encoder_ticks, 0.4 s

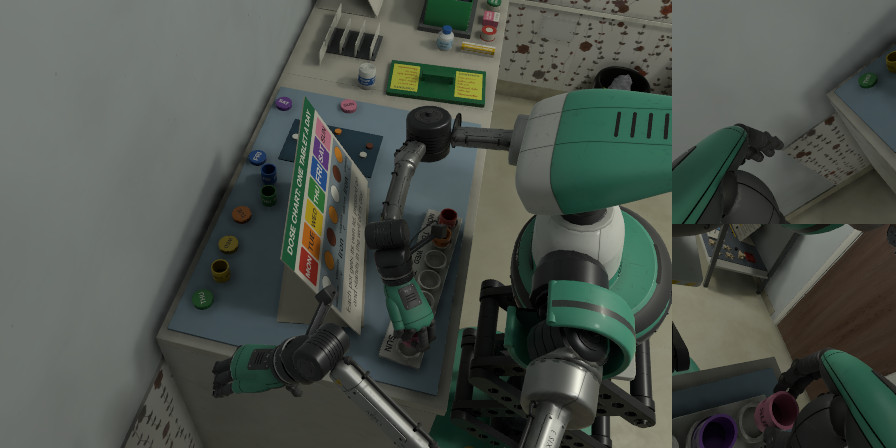R joints 93 7 -80 99 106 -72 -43, 310 162 93, 0 0 -100, -66 75 0, 31, tips 15 24 124, 24 70 125, 6 69 125, -10 43 56, -22 42 51. L joints 125 82 -93 107 83 -75 26, 532 380 212, 0 0 -100, -100 0 0, 96, tips 15 12 123, 21 -106 124, 4 -106 125, -13 -107 122, -28 -104 102. Torso joints 169. Base. Camera 335 755 1172, 13 -59 -79, -97 -25 2
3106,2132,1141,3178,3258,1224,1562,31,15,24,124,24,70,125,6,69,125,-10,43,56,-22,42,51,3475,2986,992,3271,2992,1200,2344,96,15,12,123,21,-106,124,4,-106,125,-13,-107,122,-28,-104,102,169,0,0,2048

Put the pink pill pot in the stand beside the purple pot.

3078,2138,1119,3180,3232,1243,1547,16,17,39,120,23,62,123,6,64,123,-11,43,56,-21,41,52,3475,2986,992,3271,2992,1200,2344,96,15,12,123,21,-106,124,4,-106,125,-13,-107,122,-28,-104,102,169,0,0,2048
